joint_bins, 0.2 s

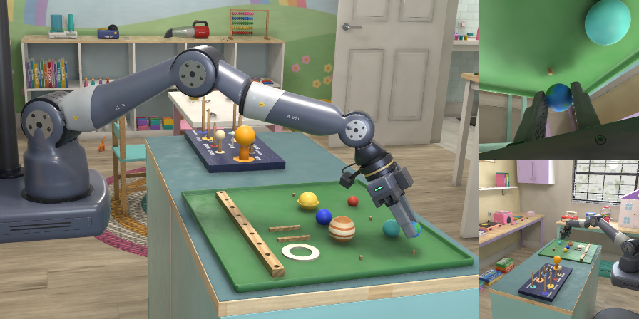R joints 30 74 27 -9 45 15, 736 -411 58, 43 -37 -82, 65 76 0, 30. Torso joints 447. Base. Camera 104 -1400 523, 26 92 -29, 97 -26 3

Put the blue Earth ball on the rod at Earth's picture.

119 106 162 120 117 142 1 128 128 128 128
